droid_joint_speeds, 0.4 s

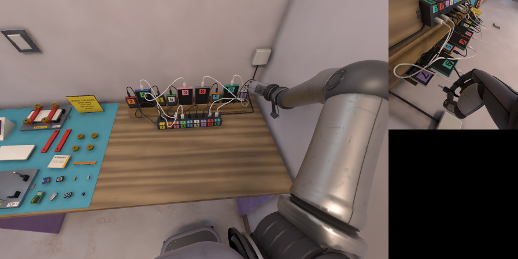R joints 131 37 -16 83 -73 44 -37, 619 -429 1027, 79 -43 -43, 50 86 5, 0, tips 15 30 90, 15 46 92, 6 39 52, -8 37 46. Torso joints 820. Base. Head -15 53. Camera 123 -22 1484, 58 -15 -80, -26 -97 0

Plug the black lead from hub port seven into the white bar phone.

[-0.43, -0.05, 0.17, -0.54, -0.20, 0.16, 0.33, 1.00, 0.000, 0.001, -0.001, -0.002, 0.002, -0.001, 0.000, -0.003, 0.003, 0.000, 0.000, 0.000, 0.000, 0.000, 0.000, 0.000, 0.00, 0.00]
